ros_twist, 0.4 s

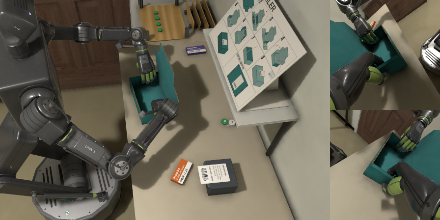R 470 -110 29, 0 0 -100, 3 100 0, 3, tips 15 40 122, 19 58 124, 4 59 124, -13 59 120, -28 59 110. L 477 122 46, -1 0 -100, -1 100 0, 4, tips 16 -44 121, 21 -62 124, 4 -63 124, -12 -64 121, -27 -66 109. Base. Camera 204 -891 1184, 22 56 -80, 94 -33 2

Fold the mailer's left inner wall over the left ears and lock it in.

right_twist: {linear: {x: 0.000, y: 0.000, z: 0.000}, angular: {x: 0.00, y: 0.00, z: 0.00}}
right_gripper: {position: 0.000}
right_thumb: {thumb_x: -0.003, thumb_y: 0.000, thumb_z: -0.002}
right_index: {index_x: 0.000, index_y: 0.000, index_z: 0.000}
right_middle: {middle_x: 0.000, middle_y: 0.000, middle_z: 0.000}
right_ring: {ring_x: 0.000, ring_y: 0.000, ring_z: 0.000}
right_little: {little_x: 0.000, little_y: 0.000, little_z: 0.000}
left_twist: {linear: {x: 0.000, y: 0.000, z: -0.017}, angular: {x: 0.00, y: 0.00, z: 0.00}}
left_gripper: {position: 0.000}
left_thumb: {thumb_x: 0.000, thumb_y: 0.000, thumb_z: 0.000}
left_index: {index_x: 0.001, index_y: 0.004, index_z: -0.001}
left_middle: {middle_x: 0.000, middle_y: 0.000, middle_z: 0.000}
left_ring: {ring_x: 0.000, ring_y: 0.000, ring_z: 0.000}
left_little: {little_x: 0.000, little_y: 0.003, little_z: 0.000}
cmd_vel: {linear: {x: 0.000, y: 0.000}, angular: {z: 0.000}}
